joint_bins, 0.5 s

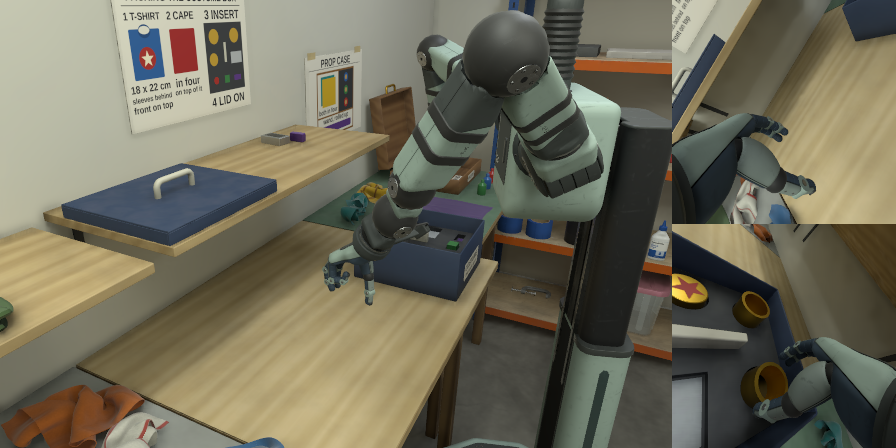R joints 124 37 -43 124 -56 13 -81, 334 -373 134, 0 3 -100, 93 36 1, 65, tips 13 0 104, 20 78 105, 5 78 105, -9 33 55. L joints 150 43 -6 136 -1 13 -68, 399 241 221, 0 0 -100, -84 54 0, 66, tips 13 1 105, 20 -78 105, 5 -79 105, -8 -34 55. Torso joints 840. Base. Camera 293 1046 693, 15 -91 -39, -99 -16 0

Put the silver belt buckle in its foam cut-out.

147 115 111 139 125 119 133 206 128 128 128 128 128 128 128 128 128 128 128 128 128 128 128 128 128 128 128 211 128 128 128 128 128 128 128 128 128 128 128 128 128 128 128 128
